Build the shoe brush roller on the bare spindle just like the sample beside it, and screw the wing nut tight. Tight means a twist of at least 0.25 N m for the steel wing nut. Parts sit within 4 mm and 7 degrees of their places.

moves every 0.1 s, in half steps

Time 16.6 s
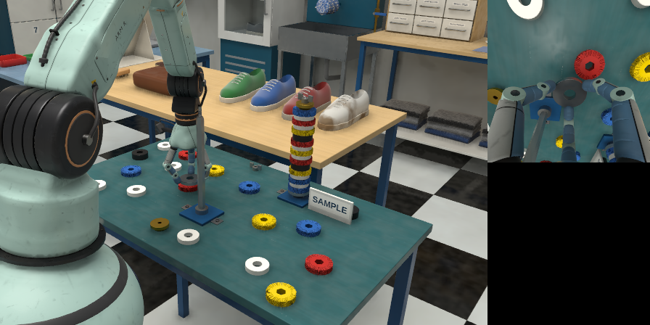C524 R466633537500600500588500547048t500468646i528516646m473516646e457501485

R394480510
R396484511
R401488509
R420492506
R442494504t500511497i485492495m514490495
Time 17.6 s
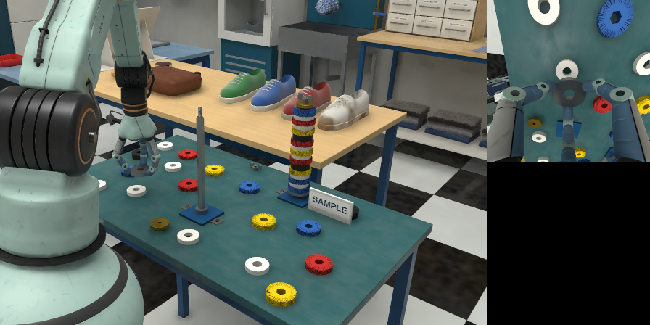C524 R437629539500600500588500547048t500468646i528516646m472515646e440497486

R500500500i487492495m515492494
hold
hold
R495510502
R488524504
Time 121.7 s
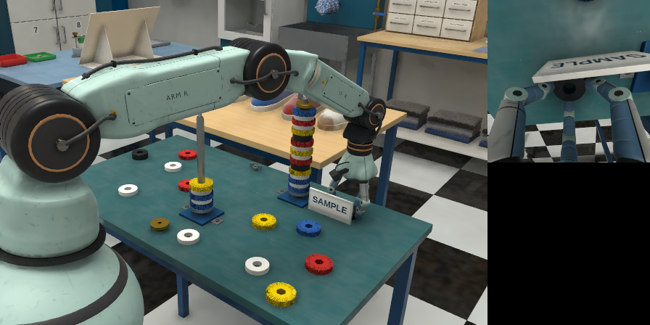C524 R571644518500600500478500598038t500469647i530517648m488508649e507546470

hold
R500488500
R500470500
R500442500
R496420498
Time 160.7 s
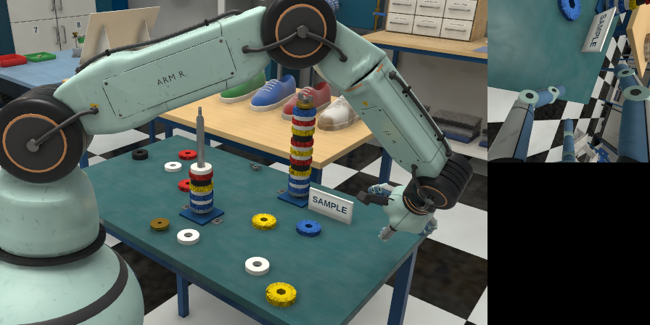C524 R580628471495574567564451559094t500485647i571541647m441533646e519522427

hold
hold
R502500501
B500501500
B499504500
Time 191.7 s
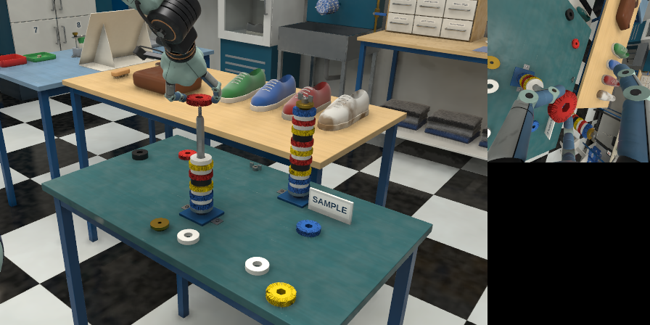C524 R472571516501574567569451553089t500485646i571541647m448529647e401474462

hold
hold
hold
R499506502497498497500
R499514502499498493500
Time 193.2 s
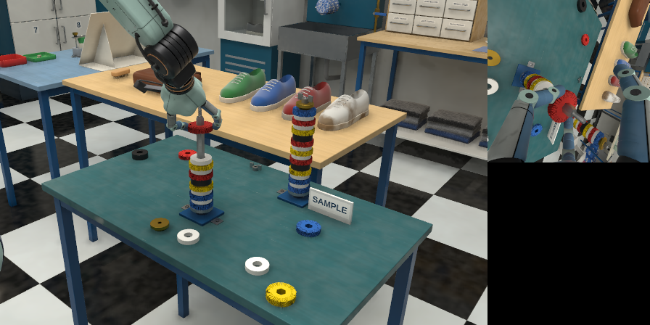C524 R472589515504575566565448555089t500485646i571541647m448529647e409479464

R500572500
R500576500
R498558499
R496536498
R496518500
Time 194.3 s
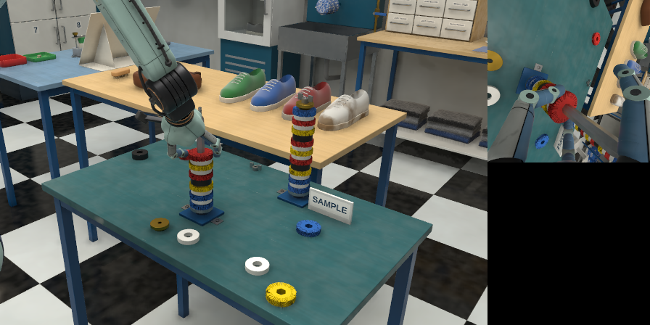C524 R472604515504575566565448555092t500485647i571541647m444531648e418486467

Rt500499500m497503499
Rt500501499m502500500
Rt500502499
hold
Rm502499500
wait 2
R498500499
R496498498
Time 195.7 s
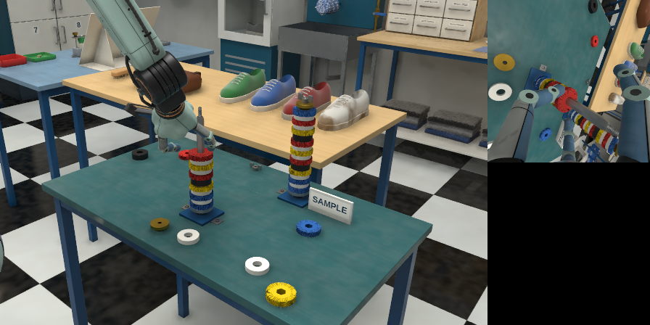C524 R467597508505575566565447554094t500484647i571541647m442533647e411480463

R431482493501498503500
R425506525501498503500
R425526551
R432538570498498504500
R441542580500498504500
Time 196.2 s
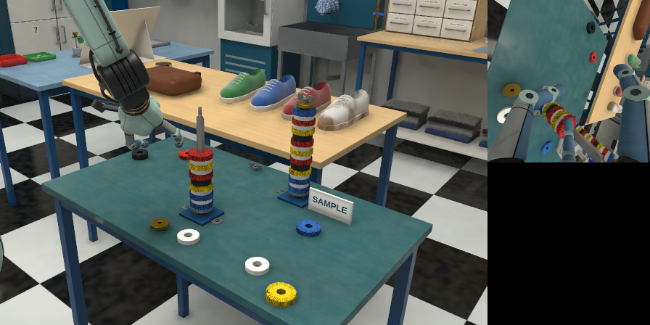C524 R448599516503575566566449555094t500484647i571541647m442533647e404476466

R452542584500496504500
R460542587501496503500
R465540591501496503500
R470538594501494503500
R475538593501494503500
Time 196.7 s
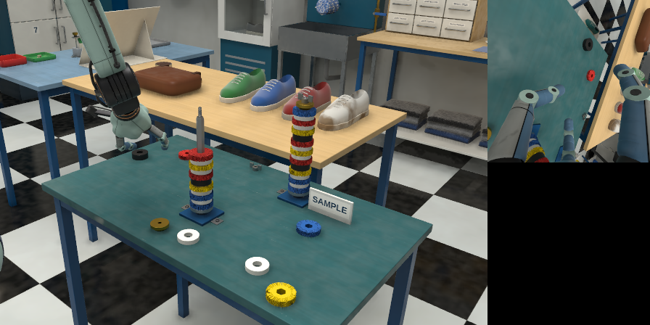C524 R437610541498575566565451558094t500484647i571541647m442533647e407484481

R475538593501496503500
R475538598502496501500
R475538598502494501500
R475538598502494501500
R476538596500496500500
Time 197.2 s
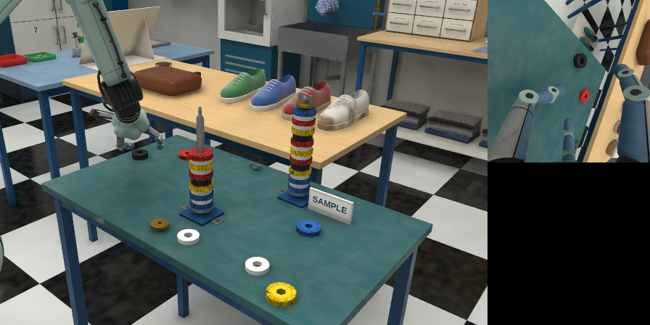C524 R429621566493575566563452561094t500484647i571541647m442533647e408495498

R474540595500496500500
R473542593502496501500
R471542592
R471542587502498501500
R475536572
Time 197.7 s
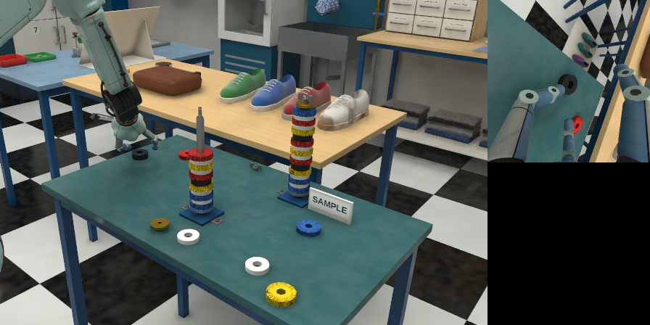C524 R421632591490575566561452563094t500484647i571541647m442533647e405509513

R482526555
R492516536501500498500
R496510520
R498504510
R500502506
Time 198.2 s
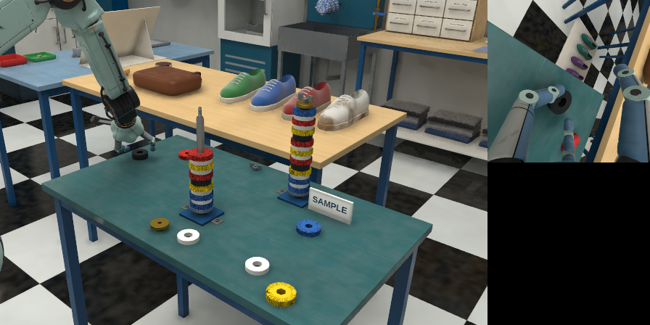C524 R418637600490575566560452564094t500484647i571541647m442533647e403515519

hold
hold
R500498500
hold
hold
hold
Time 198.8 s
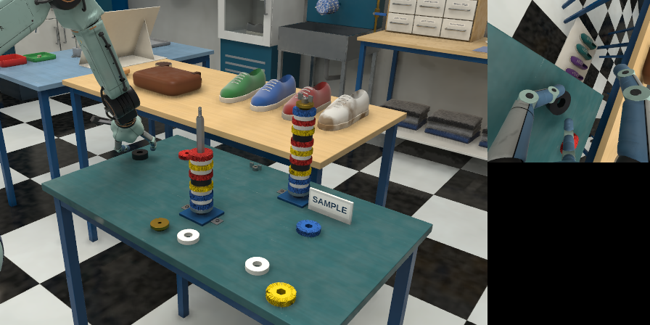C524 R418637600490574566560452563094t500484647i571541647m442533647e403515519

R502512501
R503522503
R503526503
R502524501
R500516500
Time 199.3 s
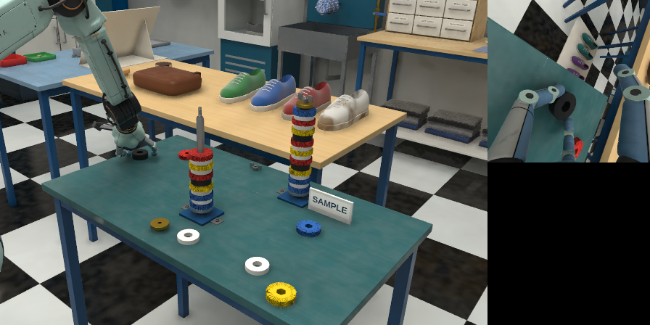C524 R418642601490574566560452563094t500484647i571541647m442533647e404519520

R500506500
hold
Rm499499500
Rm508494500
Rm515490501
hold
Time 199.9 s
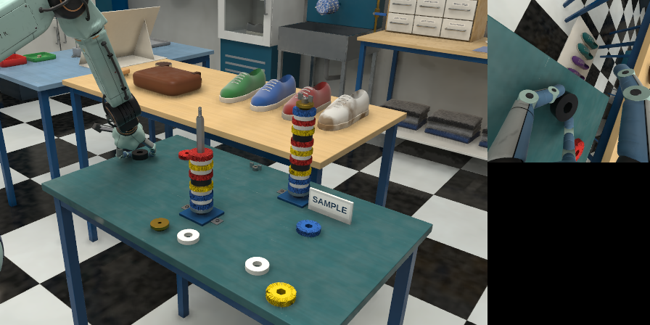C524 R418643601490574566560452563086t500484647i571541647m452528647e404520521

Rm510494501
Rm507495500
Rt500502499
Rt500503499
Rt500504498
Rt500505498
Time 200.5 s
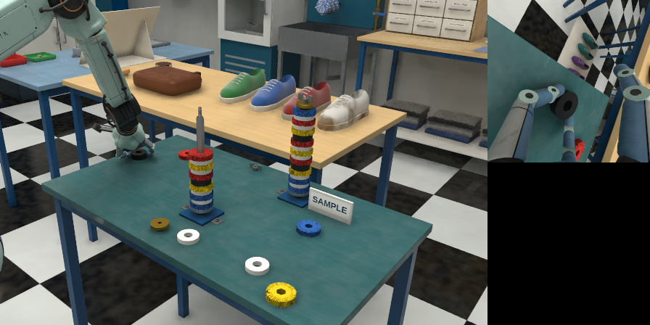C524 R418643601490574566560452563084t500484647i571541647m455526648e404520521

hold
hold
R502486496
R506470490
R518450473
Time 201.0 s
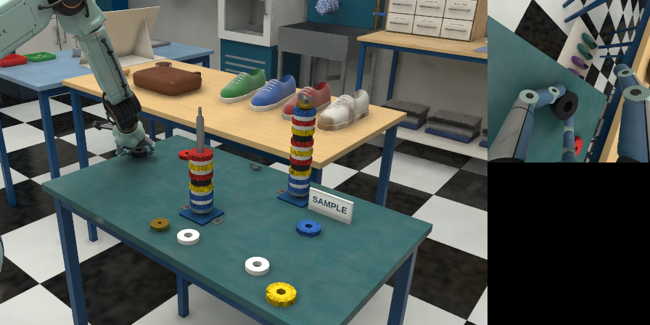C524 R419640600490574566560452563084t500485646i571541647m455526648e404517519

R529434456
R537426442
R540426434
R541428432
R543432431
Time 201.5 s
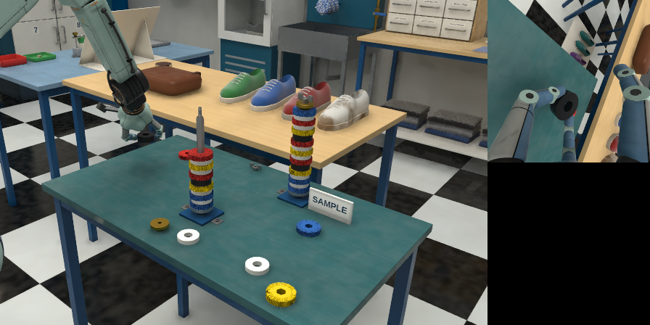C524 R428621584491574566561451563083t500485646i571541647m455527648e406500505

R545432428
R546432426
R546436426
R548438427
R548438427
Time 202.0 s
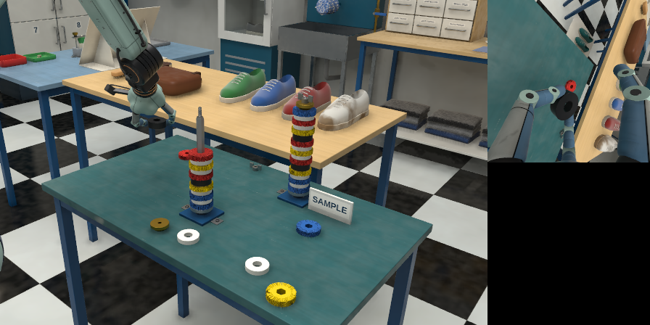C524 R439604567490574566561451563083t500485646i571541647m455527648e406487489

R548436427500502500500
R548438425
R548438425
R549440427497502501500
R550438425497504501500
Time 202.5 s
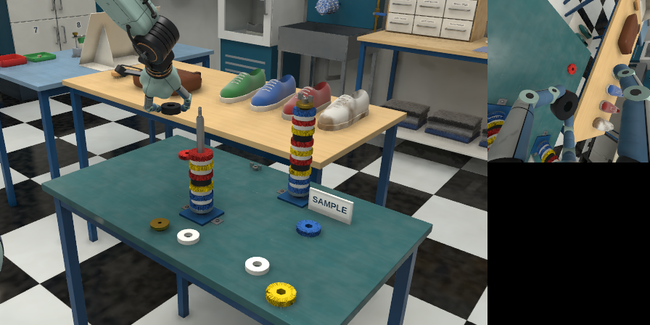C524 R454586545491574566562452562083t500485646i571541647m455527648e403478475

R550438425500504500500
R550440425500506500500
R552448422500506500500
R552460422500506500500
R545478432499506502500
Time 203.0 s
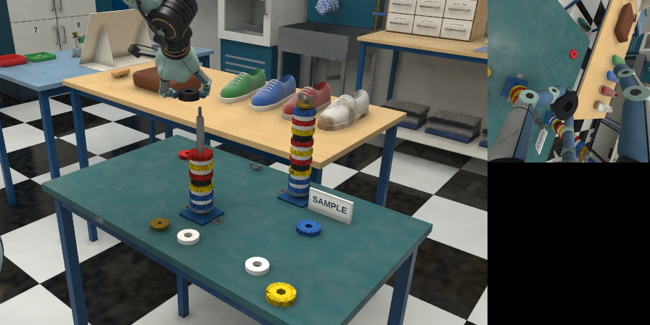C524 R466572526494574567564451559083t500485646i571541647m455527648e401474465

R535494447
R521504465
R512506481
R506504490
R502502494
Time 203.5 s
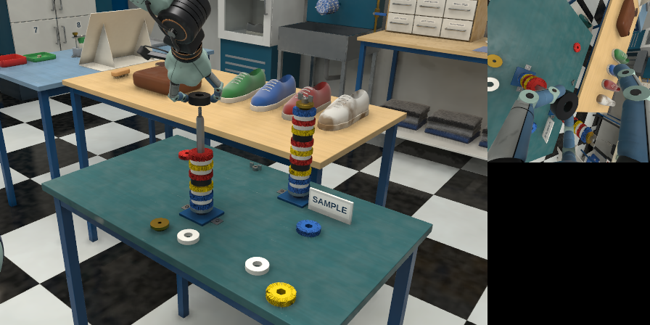C524 R473571515495574567566452558083t500485646i571541647m455527648e404476462

hold
hold
hold
R500506500500498496500
R500514500499494493500
R500530500498494495500
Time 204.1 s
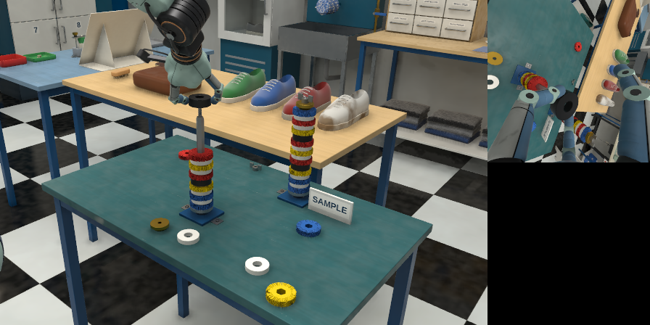C524 R473573514496575567563451559083t500485646i571541647m455527648e405476462

R500544500
R500542500
R500532500
R500528500
R500526500
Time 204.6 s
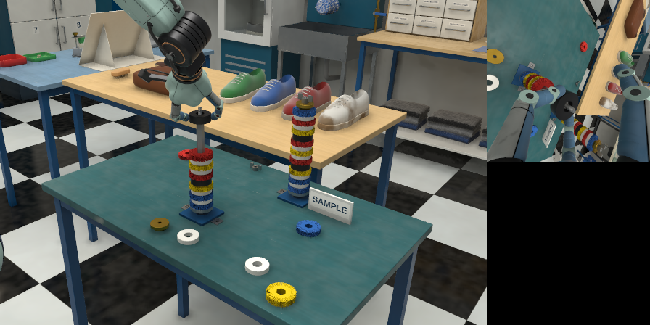C524 R473582515496575566562450561083t500485646i571541647m455527648e410479463

R500530500
R500540500
R502556501
R500568500
R498558499
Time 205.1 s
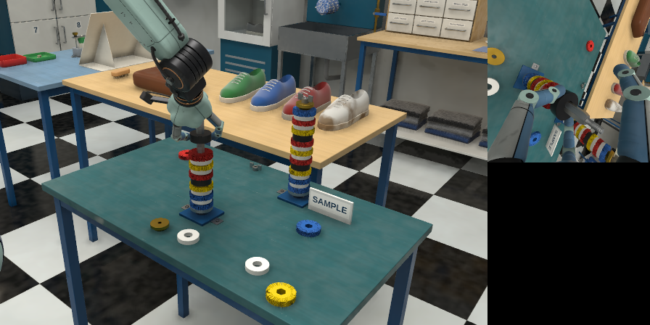C524 R473595515496575566562450560083t500485646i571541647m455526648e417485465

R496538498
R496518498
hold
hold
R500500500
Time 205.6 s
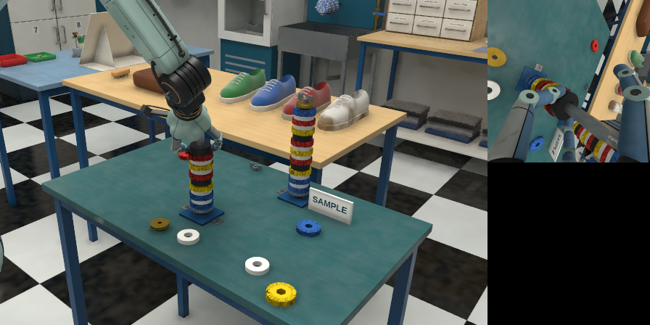C524 R473601514496575566562450560083t500486646i571541647m455527648e419487466

Rt500498501m491505500
Rm486508498
Rt500497501m484509497
Rt500499500m490506498
Rt500501500m498501500
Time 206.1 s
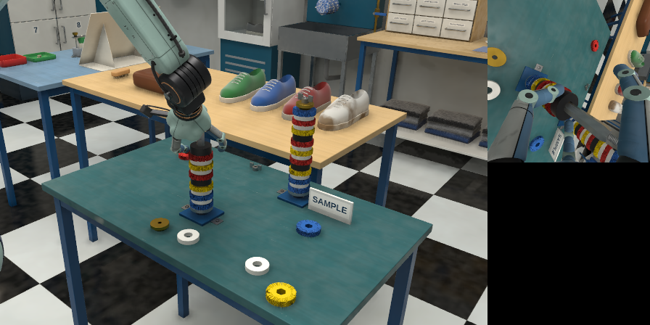C524 R473601514496575566562450560097t500484647i571541647m439536646e419487466

Rm502498501
Rm503498501
hold
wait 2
R502506486
R503512467
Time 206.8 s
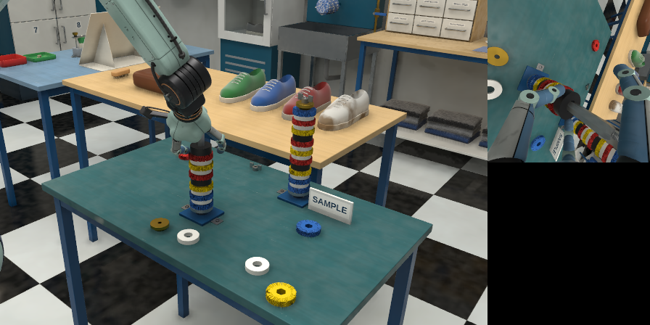C524 R473601512496575566562450560094t500484647i571541647m441534647e420487465

R505520440
R508526417
R512530403
R514534398
R518536397
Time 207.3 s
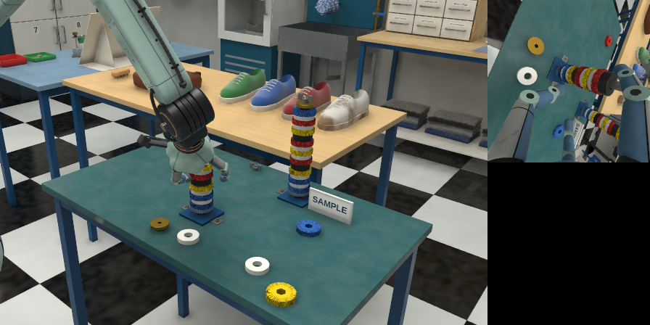C524 R476609488496575567562450560094t500485647i571541647m441534647e426491455

R522538399
R528540399
R538542403
R551544413
R562548422
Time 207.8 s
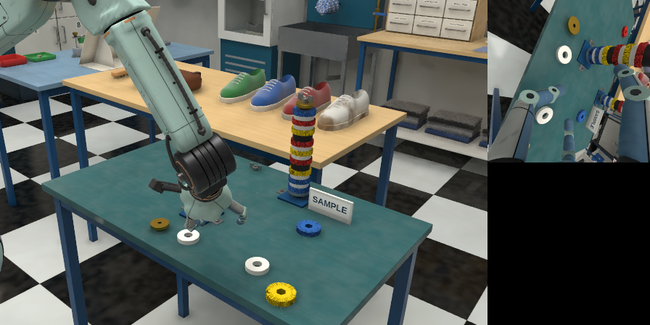C524 R487620463496575567562450560094t500485647i571541647m441534647e437503440

R566552428499502502500
R568552430
R571548432499504502500
R572544435
R563538446
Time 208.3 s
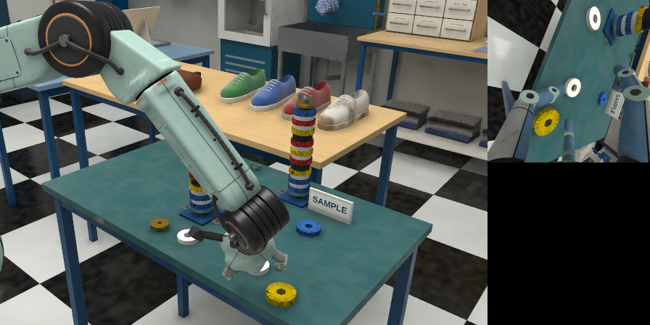C524 R505633444495574567564451559094t500485647i571541647m441534647e447527427

R551532456
R533522472
R519512486
R509506493500502500500
R504504495
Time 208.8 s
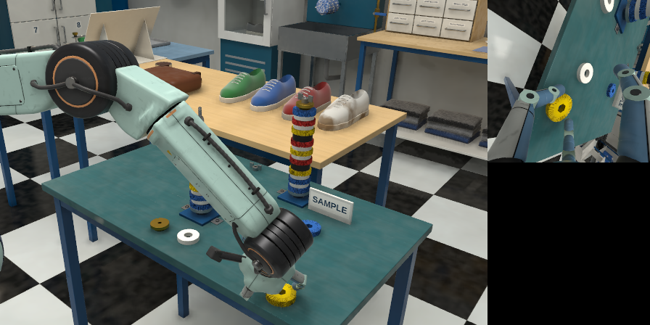C524 R511638438495574567565452559094t500485647i571541647m441534647e449539422

hold
hold
hold
R508506501
R516516502
R513524501
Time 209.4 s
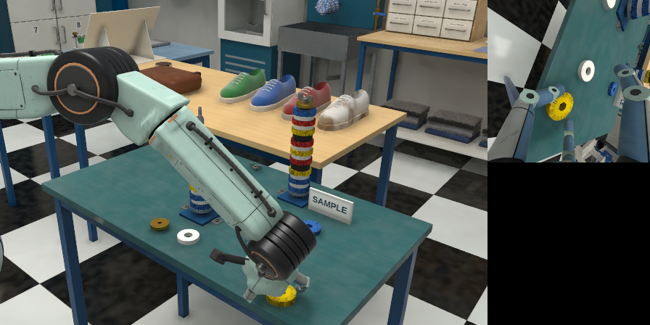C524 R513640438495574567564451559094t500485647i571541647m441534647e449543422

R506524500
R502516501
hold
R500502500m499499500
Rm499498500
R500502500500500500500m507494500
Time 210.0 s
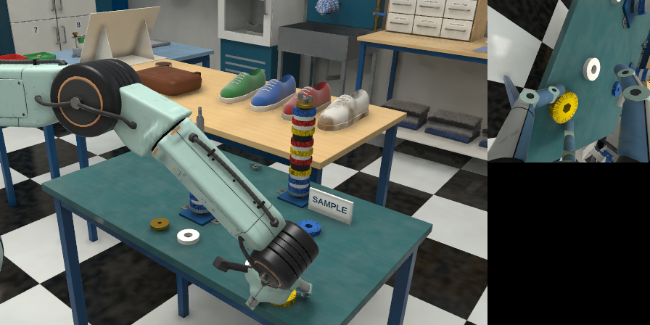C524 R514643438496574567564451559094t500484647i571541647m442534647e450546422

Rm513490501
hold
Rt500500499
Rt500501498
Rt500502498
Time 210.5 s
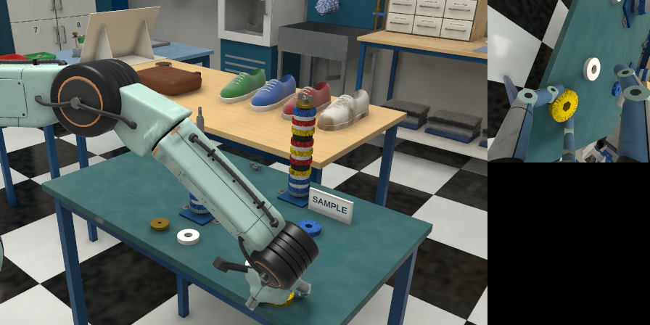C524 R514643438496574567564451559090t500483647i571541647m449530647e450546422

Rt500504498
Rt500506498
Rt500507498
Rt500508499
hold
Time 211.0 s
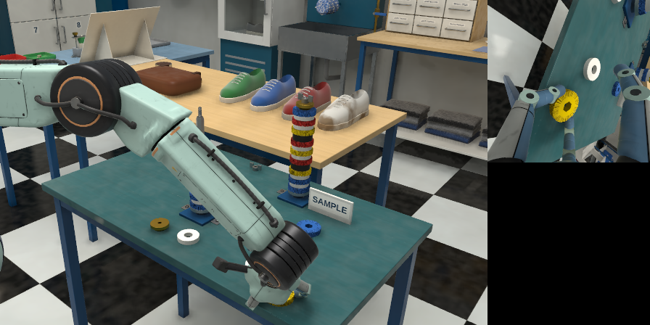C524 R514643438496574567564451559089t500485647i571541647m449531647e450546422

hold
hold
R499486502
R497470507
R489446521500496500500
